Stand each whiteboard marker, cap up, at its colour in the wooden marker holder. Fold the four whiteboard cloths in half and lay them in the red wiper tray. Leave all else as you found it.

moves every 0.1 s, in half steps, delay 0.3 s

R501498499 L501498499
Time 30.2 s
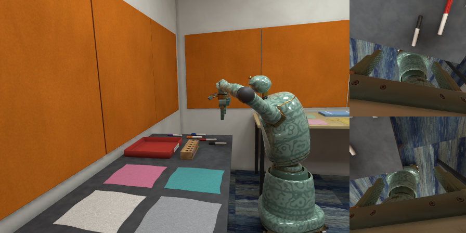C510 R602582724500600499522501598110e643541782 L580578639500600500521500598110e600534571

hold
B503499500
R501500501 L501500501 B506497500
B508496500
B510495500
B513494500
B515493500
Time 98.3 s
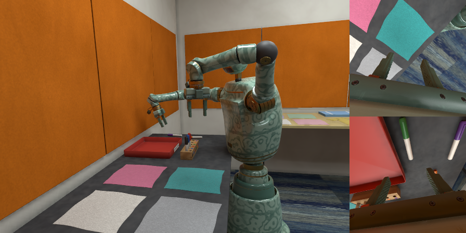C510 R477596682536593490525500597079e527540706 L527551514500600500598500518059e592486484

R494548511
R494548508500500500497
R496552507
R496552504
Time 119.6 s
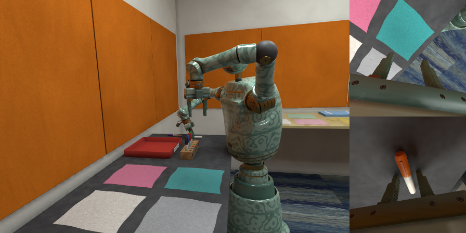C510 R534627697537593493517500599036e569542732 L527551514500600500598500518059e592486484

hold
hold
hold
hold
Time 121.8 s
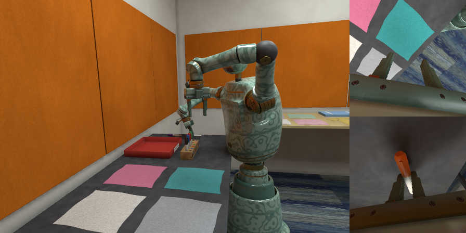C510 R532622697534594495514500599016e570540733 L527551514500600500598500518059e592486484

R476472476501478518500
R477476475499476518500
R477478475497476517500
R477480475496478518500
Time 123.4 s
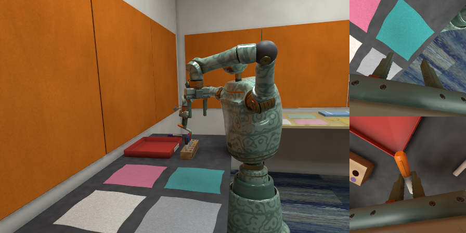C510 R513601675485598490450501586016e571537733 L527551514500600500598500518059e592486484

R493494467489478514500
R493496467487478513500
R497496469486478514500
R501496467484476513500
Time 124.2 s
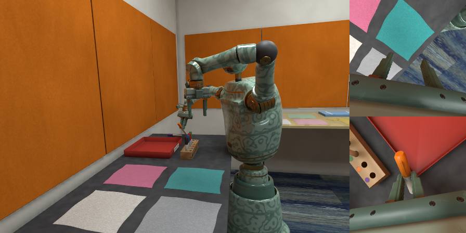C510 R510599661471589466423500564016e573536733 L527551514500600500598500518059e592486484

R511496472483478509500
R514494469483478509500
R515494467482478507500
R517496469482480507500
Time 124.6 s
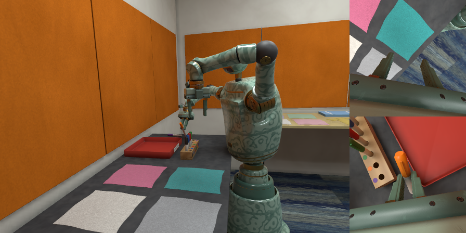C510 R511598654472582451413500550016e574535733 L527551514500600500598500518059e592486484

R517496469482480507500
R518496467480480506500
R517496466477482506500
R518494465477484506500
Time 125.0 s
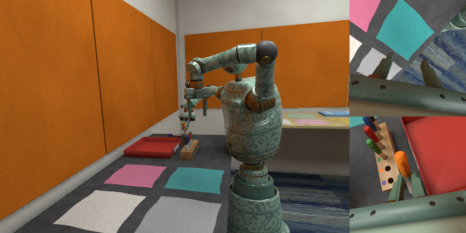C510 R514597647476573436406500535016e574536733 L527551514500600500598500518059e592486484

R520494463479484504500
R521496462479484504500
R520500460476486504500
R521502462477486503500
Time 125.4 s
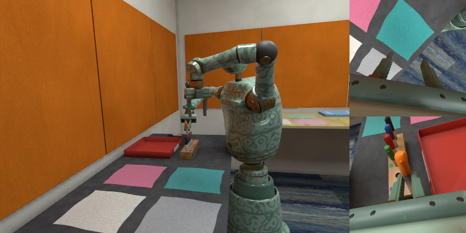C510 R518596639483560422402500522016e573538733 L527551514500600500598500518059e592486484

R520504469480488503500
R518502476486490503500
R513502484490494501500
R507500490494496500500
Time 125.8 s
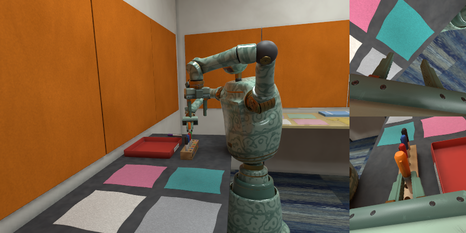C510 R522596632489548413401501512016e569543732 L527551514500600500598500518059e592486484

R503500494497498500500
hold
hold
R501498501
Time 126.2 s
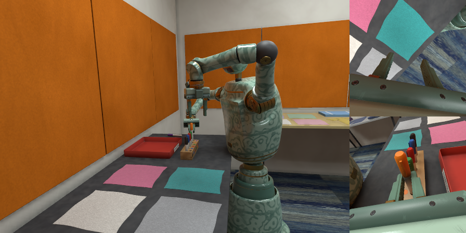C510 R525597627495538408400501506016e566546731 L527551514500600500598500518059e592486484

hold
R500502500
R500504500
R501506501
R501508501
R500508500
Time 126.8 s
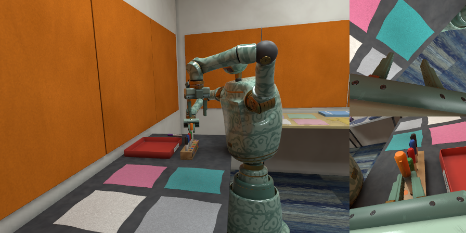C510 R525597627495538408400500505016e566546731 L527551514500600500598500518059e592486484

R500510500
R501510501
R501506501
R500506500
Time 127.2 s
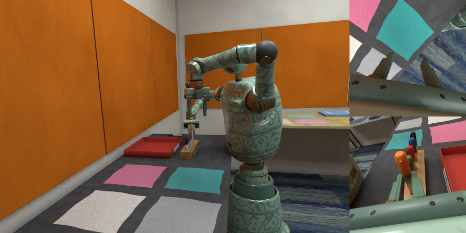C510 R525599627495538408400500505016e566547731 L527551514500600500598500518059e592486484

R500508500
R500508500
R503510500
R503510500
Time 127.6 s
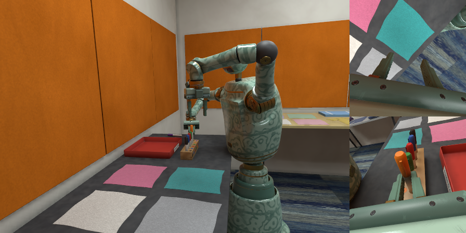C510 R525601627495538408400500506016e565548731 L527551514500600500598500518059e592486484

R500510500
R500510500
R500510500
R500510500
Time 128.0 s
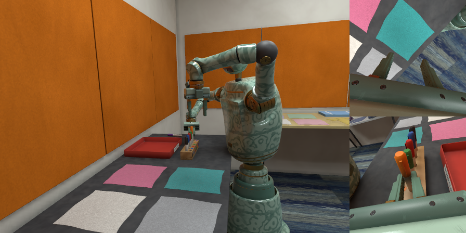C510 R525603627495538408400500505016e565549731 L527551514500600500598500518059e592486484

R501510501
R501510501
R500510500
R500510500
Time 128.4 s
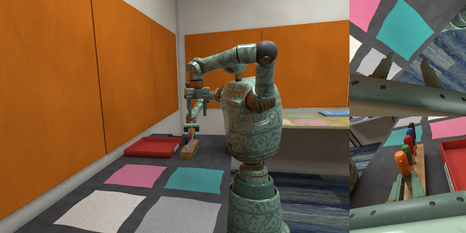C510 R525605627495538408400500505016e564550730 L527551514500600500598500518059e592486484

R501508499
R503508500
R501508501
R500500500
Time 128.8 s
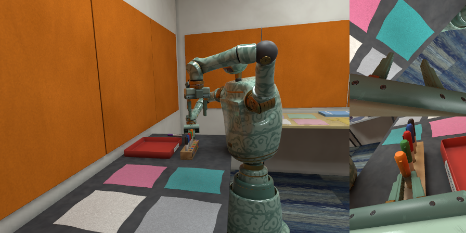C510 R525608627495538408400500506016e564552730 L527551514500600500598500518059e592486484

hold
hold
hold
hold
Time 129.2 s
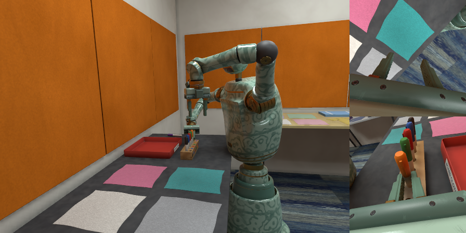C510 R525609627495538407400500506016e563552730 L527551514500600500598500518059e592486484

hold
R501500501500500500516
hold
hold
R500498500
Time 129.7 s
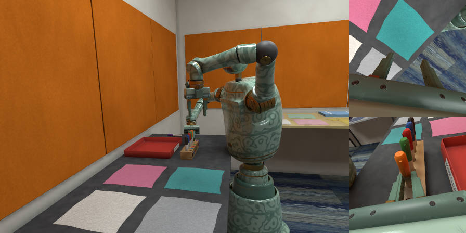C510 R525609627495538408400500506020e563552730 L527551514500600500598500518059e592486484

hold
hold
hold
R501496504
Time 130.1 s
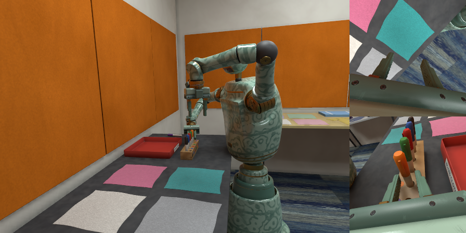C510 R525609627495538408400500506032e563552730 L527551514500600500598500518059e592486484

R503492511501500501500
R503486523504500501500
R503482531506500500503
R500480545510504499500
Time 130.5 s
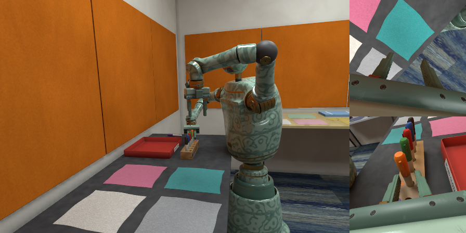C510 R525609627495538408400500506032e564552730 L527551514500600500598500518059e592486484

R496480558514508497500
R489484559518512496500
R482490555521516493500
R479496547520518491500
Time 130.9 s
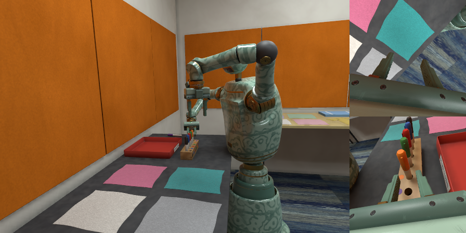C510 R525604636493544410400500508035e569544732 L527551514500600500598500518059e592486484

R479498541518520493504
R480496537520522494500
R479496535520522494500
R477500534520522491500
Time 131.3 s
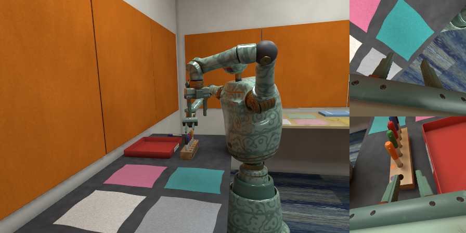C510 R521603648485557420402503521036e575534734 L527551514500600500598500518059e592486484

R479500533518522490500
R479500533518522493500
R479498533518522493503
R479498533518524493500
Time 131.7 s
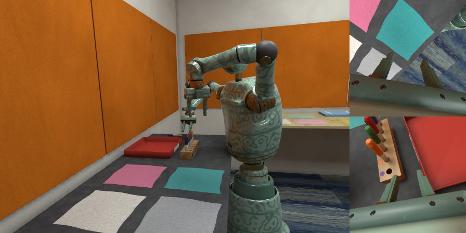C510 R516602656476570432407504537039e577528733 L527551514500600500598500518059e592486484

R479500533517524491500
R480500534517522491500
R480500537517522491500
R482500538517524491500e493492496
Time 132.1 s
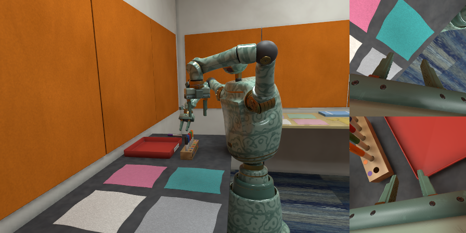C510 R511602663470580448415503553042e576521731 L527551514500600500598500518059e592486484

R482502541517524491500
R483502542517524489500
R485502544516524487500
R487502544514522486500
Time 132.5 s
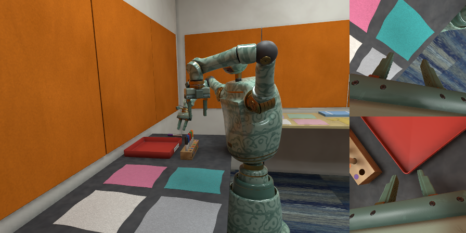C510 R507602671468588464426501567042e573518730 L527551514500600500598500518059e592486484

R489502542513522487500
R490504541511524486500
R490504541510522484500
R490504538508522483500
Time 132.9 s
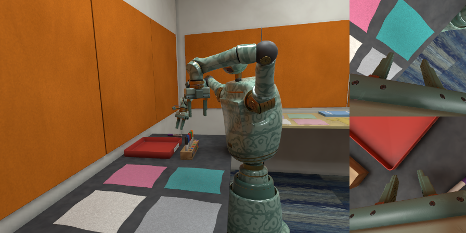C510 R503603681472594479439499579042e571517729 L527551514500600500598500518059e592486484

R490504538508522483500
R490504538508524483500
R492504537507524484500
R494506537507522484500
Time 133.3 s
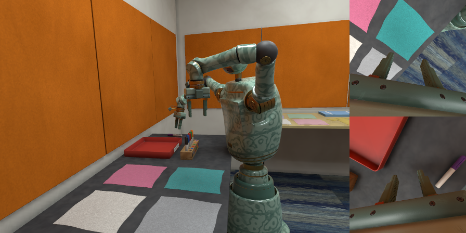C510 R501604689481598490454500589042e567517728 L527551514500600500598500518059e592486484

R494506537506522483500
R493506535506522483500
R494506534504522484500
R494506534503524483500
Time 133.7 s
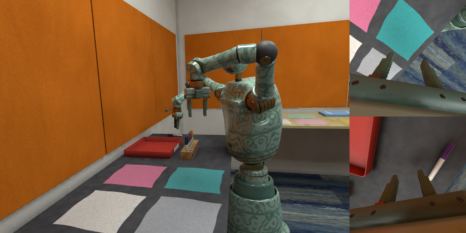C510 R499605697492600497468500595042e561516726 L527551514500600500598500518059e592486484

R494506534503524483500
R493506533503522483500
R494506531501522484500
R494510531501524484500
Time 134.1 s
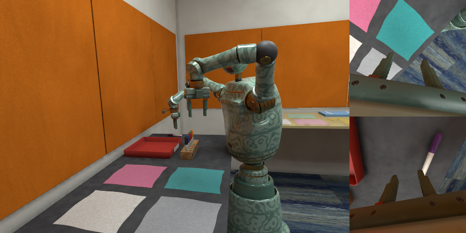C510 R498607705507600500488501599042e554515723 L527551514500600500598500518059e592486484

R494512531500524486500
R494516528500522486500
R496518527499522484500
R496520524499522484500e469536489
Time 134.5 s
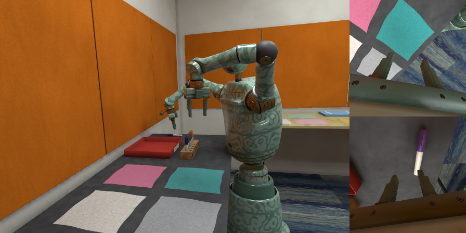C510 R496609711518598499504500600042e547516719 L527551514500600500598500518059e592486484

R496522524497522486500e475544494
R497520520497518489500e479536493
R499514513497514492500e483530492
R499508507497510494500e490522496
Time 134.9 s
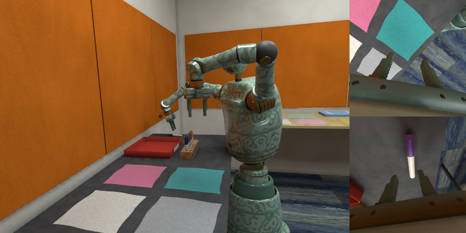C510 R494614718530595493523500597042e540522715 L527551514500600500598500518059e592486484

R500504506500506497500e496514499
hold
hold
R500500500500500500500
